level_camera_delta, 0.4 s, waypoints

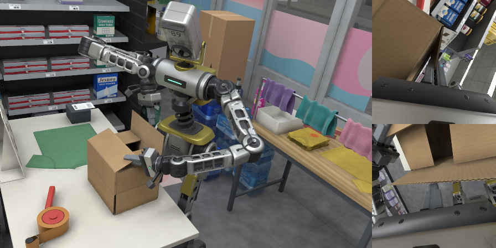R -65 654 1246, 20 94 -27, -56 34 76, 0. L -134 727 1070, -90 19 39, -28 -94 -20, 3. Base. Camera 956, 5 46 89, 99 -12 0

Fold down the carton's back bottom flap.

R499510500500500500501 L499500500500500501497 B500500500
